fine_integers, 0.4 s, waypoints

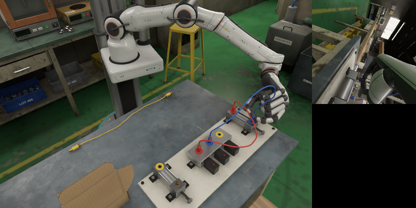R 716 322 898, 16 -94 -31, 99 15 5, 0, tips 24 52 155, 26 78 157, 9 64 89, -14 61 80, -31 59 72. Base. Camera 1126 -182 1476, -72 23 -65, 36 93 -6
71579,32187,89845,13251,14904,-9056,0,2402,5220,15456,2603,7832,15652,907,6377,8857,-1422,6116,7962,-3137,5921,7221,0,0,0

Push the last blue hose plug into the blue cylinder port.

71525,32156,89593,13285,14846,-8976,0,2957,8011,13762,3113,5337,14057,905,6375,8868,-1437,6121,7953,-3076,5920,7231,-5,6,0
